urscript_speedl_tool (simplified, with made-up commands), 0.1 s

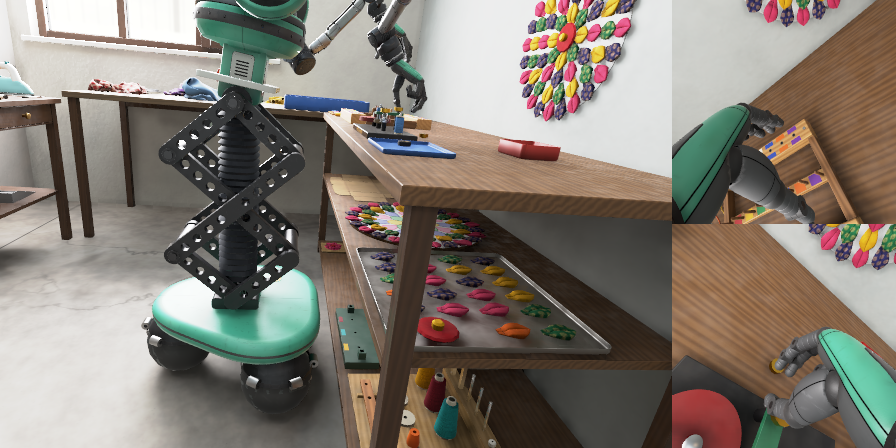R 220 30 1282, 0 100 0, 100 0 10, 31, tips 18 26 124, 24 71 126, 6 71 125, -10 40 66, -21 39 59. L 198 -135 1588, 0 100 0, -100 0 -10, 96, tips 15 12 123, 21 -106 124, 4 -106 125, -13 -107 122, -28 -104 102. Base. Camera 916, 3 31 95, 100 -9 0

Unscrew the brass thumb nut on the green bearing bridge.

right: speedl(in_tool([-0.036, -0.064, 0.004, 0.00, 0.00, 0.00]), a=5)
right: rq_move(161)
right: set_thumb([0.000, 0.000, 0.000])
right: set_index([0.000, 0.000, 0.000])
right: set_middle([0.000, 0.000, 0.000])
right: set_ring([0.000, 0.000, 0.000])
right: set_little([0.000, 0.000, 0.000])
left: speedl(in_tool([0.000, 0.000, 0.000, 0.00, 0.00, 0.00]), a=5)
left: rq_move(0)
left: set_thumb([0.000, 0.000, 0.000])
left: set_index([0.000, 0.000, 0.000])
left: set_middle([0.000, 0.000, 0.000])
left: set_ring([0.000, 0.000, 0.000])
left: set_little([0.000, 0.000, 0.000])
set_base([0.000, 0.000, 0.00])
